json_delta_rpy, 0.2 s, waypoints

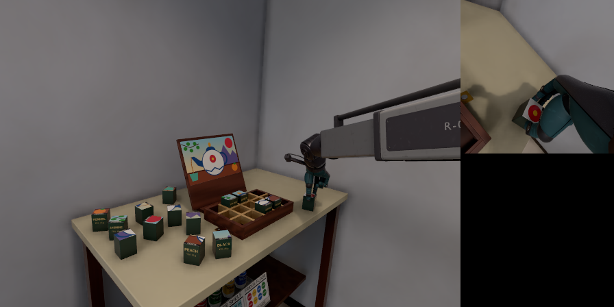R 760 -209 43, 0 1 -100, 61 -79 -1, 37, tips 15 16 122, 24 68 123, 6 69 123, -8 29 70, -16 30 60. Base. Camera 58 418 390, 90 -38 -22, -38 -93 4

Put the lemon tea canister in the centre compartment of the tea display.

{"arm": {"position": {"x": 0.6, "y": 1.0, "z": 6.5}, "grip": 0.24, "thumb": {"thumb_x": 2.0, "thumb_y": 13.0, "thumb_z": -2.0}, "index": {"index_x": -1.2, "index_y": -8.9, "index_z": -1.8}, "middle": {"middle_x": -0.2, "middle_y": -5.0, "middle_z": -1.4}, "ring": {"ring_x": 0.0, "ring_y": -1.0, "ring_z": -3.9}, "little": {"little_x": 0.1, "little_y": 0.0, "little_z": -1.1}}, "base": {"forward": -0.1, "left": 0.0, "turn_left": 0.0}}
